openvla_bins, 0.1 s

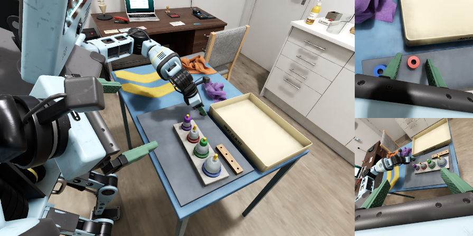R -77 -2 307, 48 -11 87, 54 82 -20, 110. L 123 -42 908, 50 56 66, 13 71 -70, 51. Base. Camera 638, 7 -71 -70

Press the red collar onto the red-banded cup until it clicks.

128 128 128 128 128 128 255 128 130 130 128 128 128 118 128 128 128
